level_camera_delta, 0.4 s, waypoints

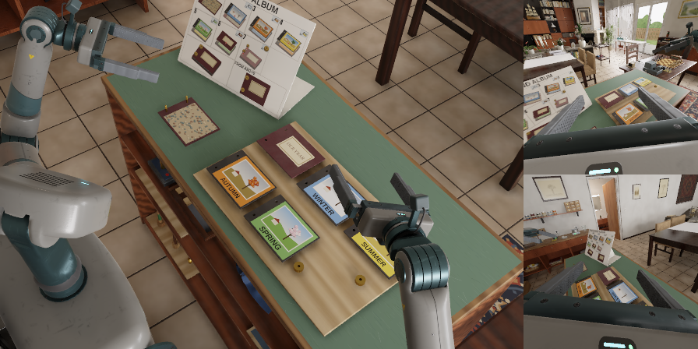R 232 832 656, -18 29 94, 95 29 10, 128. L -225 818 984, 94 33 0, 4 -11 -99, 128. Camera 1159, 2 78 62, 100 -3 0

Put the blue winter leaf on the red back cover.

R500500500 L645551481492543497500
